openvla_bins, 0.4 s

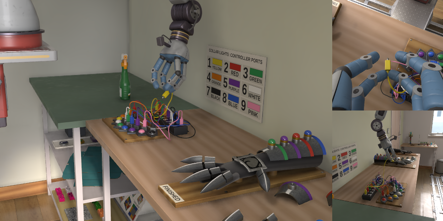R -1 -75 1284, -26 96 -11, -75 -14 64, 26, tips 18 -21 147, 18 21 146, -18 8 144, -18 -8 144. Base. Camera 451, 1 -96 -26

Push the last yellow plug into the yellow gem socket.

119 91 143 160 171 111 52 128 128 128 128 128 128 128 128 128 128 128 128 128 128 128
